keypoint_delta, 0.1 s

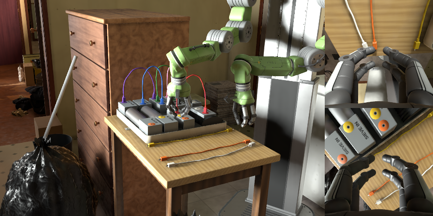R 74 485 1428, 5 95 32, 99 0 -15, 14, tips 19 -15 146, 18 15 147, -18 15 146, -18 -15 147. L 358 541 1453, 12 99 4, -34 0 94, 15, tips 19 16 146, 18 -16 147, -18 -16 147, -18 16 146. Base. Camera 636, 0 31 95, 100 0 0

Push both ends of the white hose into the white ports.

R499499495509502489499502486t500499500i500501500m500500500r500500500 L505519468526490523539490529t500500500i500499500m500500500r500500500 B500500500
